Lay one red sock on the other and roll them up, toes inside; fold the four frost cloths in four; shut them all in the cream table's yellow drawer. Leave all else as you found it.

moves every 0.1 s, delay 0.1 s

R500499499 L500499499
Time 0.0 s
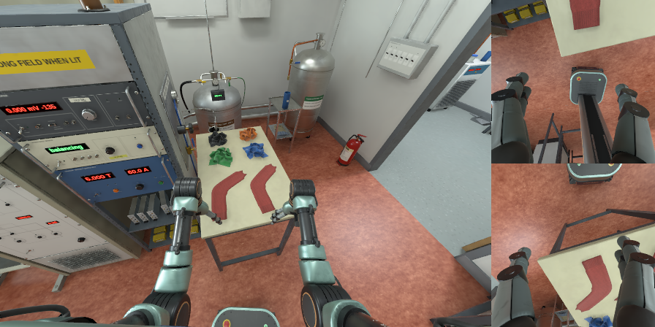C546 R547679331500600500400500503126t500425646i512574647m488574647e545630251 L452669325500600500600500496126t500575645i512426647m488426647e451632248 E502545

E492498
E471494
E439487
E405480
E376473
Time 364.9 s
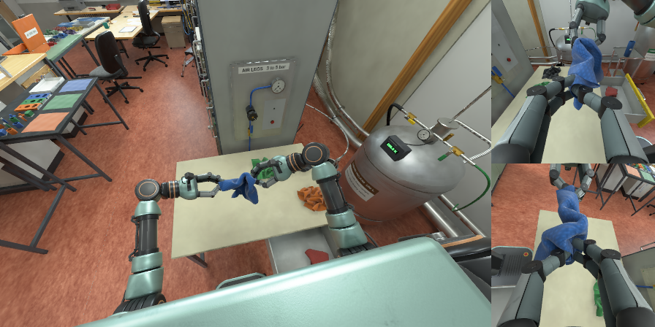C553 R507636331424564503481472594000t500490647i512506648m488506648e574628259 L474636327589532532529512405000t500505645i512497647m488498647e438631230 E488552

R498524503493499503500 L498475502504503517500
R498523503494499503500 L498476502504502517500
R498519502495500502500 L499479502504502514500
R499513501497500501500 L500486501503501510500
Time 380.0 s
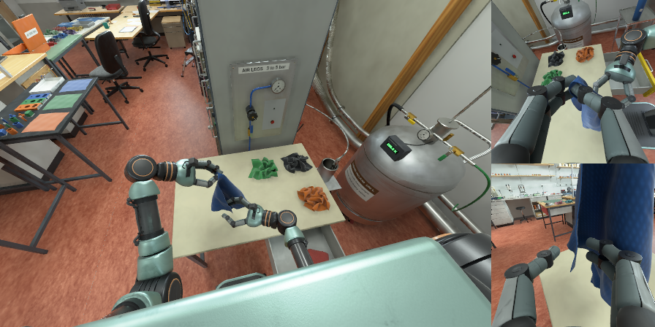C552 R480665313406518529529500596039t500471646i512527647m488528646e551629222 L473625328577555531520526405000t500505645i512498646m488498648e446628241 E488552

hold
hold
hold
hold
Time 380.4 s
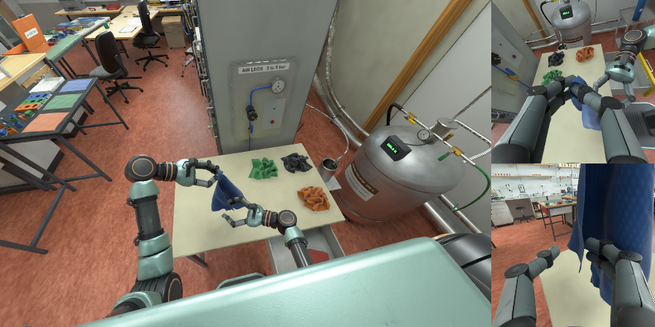C552 R480665313406518529529500596039t500471646i512527647m488528646e551629222 L473625328577555531520526405000t500505645i512498646m488498648e446628241 E488552

hold
hold
Rt500505500i500495500m500495500
hold
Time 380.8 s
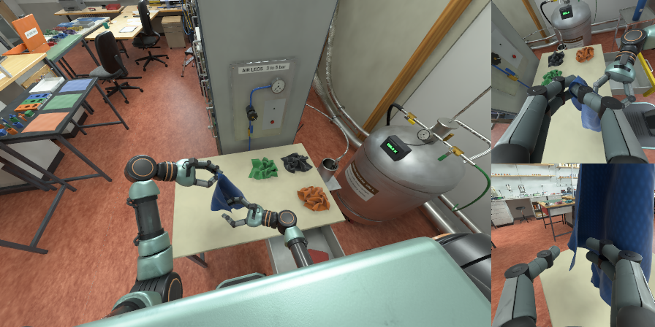C552 R480665313406518529529500596039t500471646i512527647m488528646e551629222 L473625328577555531520526405000t500505645i512498646m488498648e446628241 E488552

Rt500505500i500495500
Rt500506500i500495500m500495500
Rt500505500i500495500m500496500
Rt500505500i500495500m500496500
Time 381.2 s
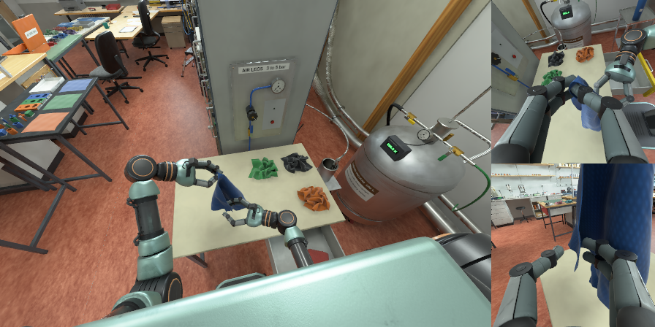C552 R480665313406518529529500596026t500478646i512521647m488522646e551629222 L473625328577555531520526405000t500505645i512498646m488498648e446628241 E488552

Rt500505500i500495500m500496500
Rt500505500i500495500m500496500
Rt500505500i500495500m500496500
Rt500505500i500495500m500495500
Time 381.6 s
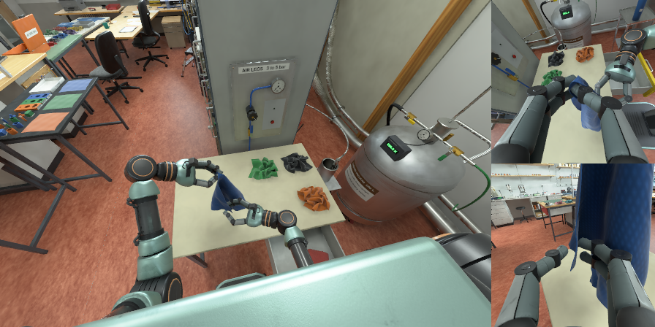C552 R480665313406518529529500596014t500484646i512515647m488517646e551629222 L473625328577555531520526405000t500505645i512498646m488498648e446628241 E488552

Rt500505500i500495500
Rt500505500i500495500m500495500
Rt500505500i500495500m500495500
Rt500505500i500495500m500495500
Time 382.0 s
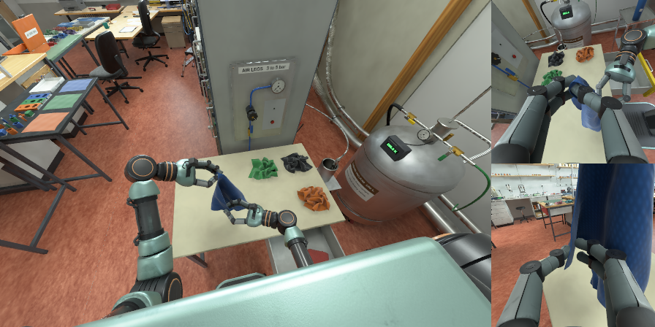C552 R480665313406518529529500596003t500490646i512510647m488512646e551629222 L473625328577555531520526405000t500505645i512498646m488498648e446628241 E488552

Rt500505500i500495500m500495500
Rt500505500i500495500m500495500
Rt500506499i500493499m500495500
Rt500503499m500494500
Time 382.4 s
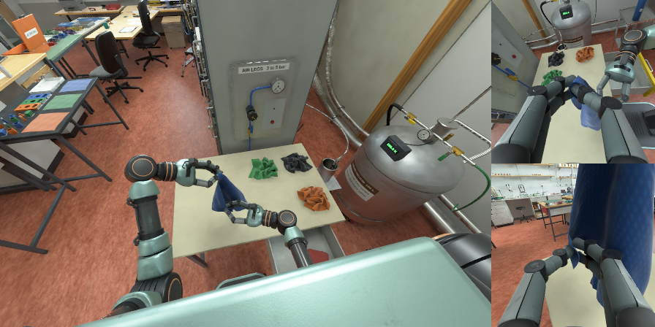C552 R480665313406518529529500596000t500493647i512507648m488508647e551629222 L473625328577555531520526405000t500505645i512498646m488498648e446628241 E488552

Ri500496498m500493499
Rt500509496i500492496m500494497
Rt500518491i500486493m500488494
Rt500526485i500479490m500482490
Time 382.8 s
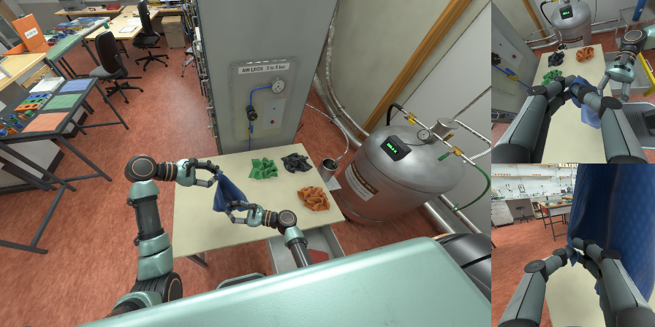C552 R480665313406518529529500596000t500493647i512506648m488505648e551629222 L473625328577555531520526405000t500505645i512498646m488498648e446628241 E488552

Rt500528483i500477488m500480489
hold
Rm500482490
hold
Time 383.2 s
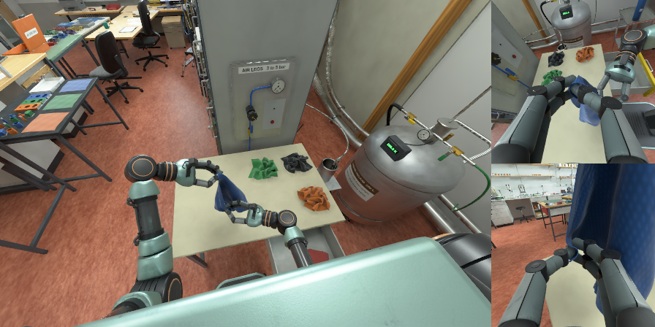C552 R480665313406518529529500596000t500495646i512506648m488504647e551629222 L473625328577555531520526405000t500505645i512498646m488498648e446628241 E488552

hold
hold
hold
R504495502501498497500 L496501497500499502500
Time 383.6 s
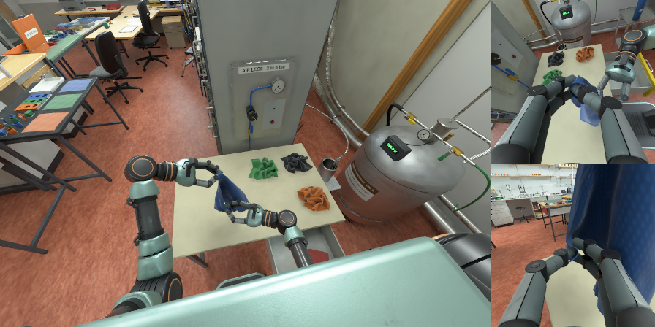C552 R480665313406518529529500596000t500495646i512506648m488504646e551629222 L473625328577555531520526405000t500505645i512498646m488498648e446628241 E488552

R507491506502496493500 L492503495501499503500
R509485509502493489500 L488506494501499505500
R510483511502491487500 L486507494501499506500
R512481512503490486500 L485507493500498506500
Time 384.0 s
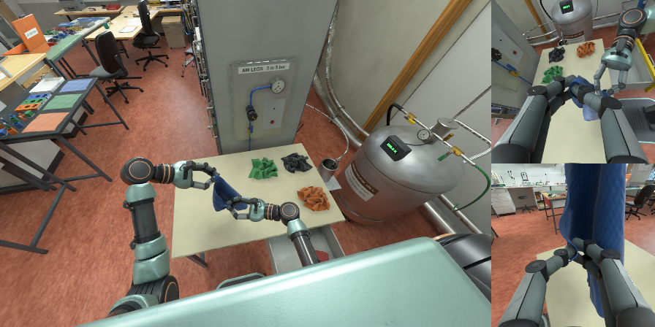C552 R483661315407527523522495597000t500495646i512506648m488504646e553630225 L469627327574559533519528406000t500504645i512498646m488498648e444629240 E488552

R512481512503491486500 L485507493500498506500
R512480511503491486500 L487506493501498506500
R512480511503491486500 L488505493501498507500
R512480510505492486500 L489504494501498507500
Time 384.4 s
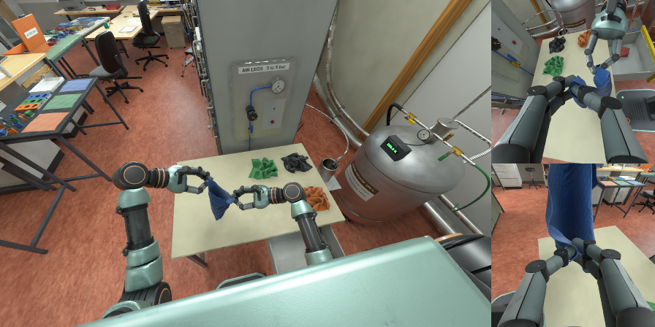C553 R488654320412545512507488599000t500495646i512506648m488504646e556632234 L463630325568565535520530407000t500504645i512498646m488498647e440630236 E488552

R511480509506494486500 L490504495500498507500
R511480509508496485500 L490504495501498507500
R510480509509497486500 L491504494501497508500
R510479509510497486500 L491504494501497508500
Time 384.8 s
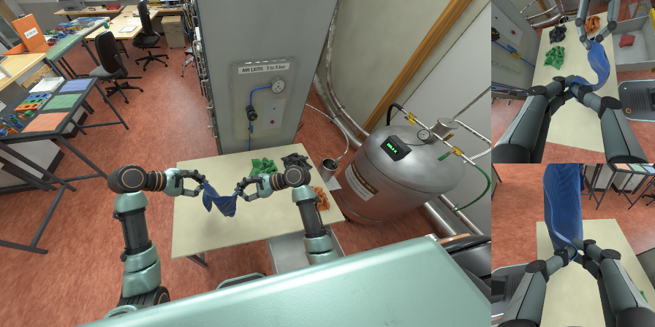C553 R493647324422561511496478598000t500495646i512506648m488504646e555632242 L459632323560570538519533408000t500504645i512498647m488498647e439630234 E488552

R510478508510496486500 L493503495501497508500
R511479508509497486500 L494503496501498508500
R510479508509497486500 L494502496500498508500
R508483506508498489500 L495501497500498506500
